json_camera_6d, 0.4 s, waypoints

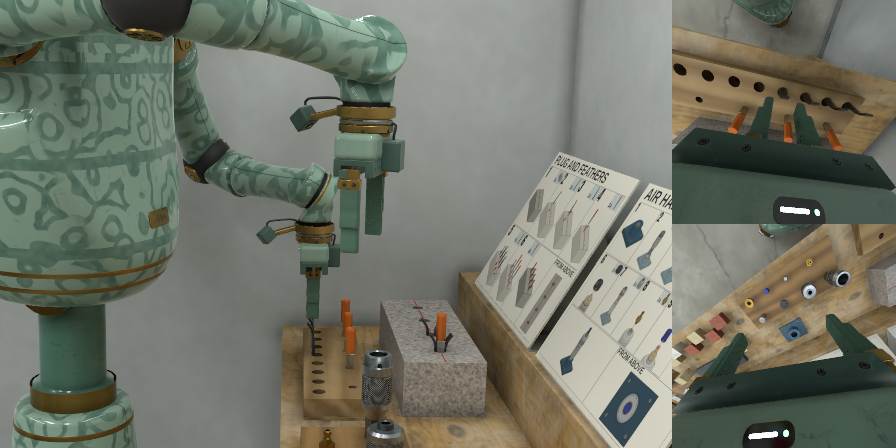R 31 11 1113, -3 98 17, 26 -16 95, 110. L -41 147 1622, -3 98 18, -4 -18 98, 30. Base. Camera 548, 3 -98 -17
{"right": {"position": [0.031, 0.011, 1.113], "rotation": [-0.965, -0.073, 0.254, 0.262, -0.161, 0.951], "gripper": 0.110}, "left": {"position": [-0.041, 0.147, 1.622], "rotation": [-0.999, -0.018, -0.044, -0.040, -0.178, 0.983], "gripper": 0.030}, "base": [0.000, 0.000, 0.000]}

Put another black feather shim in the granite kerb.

{"right": {"position": [0.032, 0.011, 1.112], "rotation": [-0.965, -0.072, 0.254, 0.262, -0.161, 0.951], "gripper": 0.110}, "left": {"position": [-0.043, 0.178, 1.627], "rotation": [-0.999, -0.021, -0.045, -0.040, -0.179, 0.983], "gripper": 0.030}, "base": [0.000, 0.000, 0.000]}
